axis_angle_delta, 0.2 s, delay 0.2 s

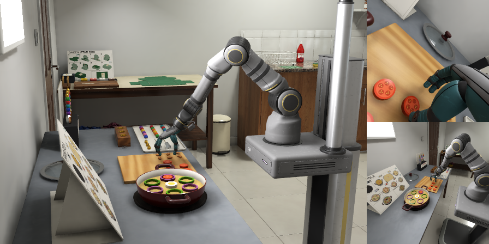R 475 -192 863, 0 0 -100, 99 -17 0, 47, tips 12 10 105, 18 69 106, 3 69 106. Base. Camera 782 1509 1424, -21 -95 -24, -98 21 0

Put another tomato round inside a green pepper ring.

position: -0.1 -0.3 -1.7; rotation: -0.71 -0.56 -0.43 0.3; gripper: 4.7; thumb: 0.0 0.0 0.0; index: 0.0 0.0 0.0; middle: 0.0 0.0 0.0
base: 0.0 0.0 0.0
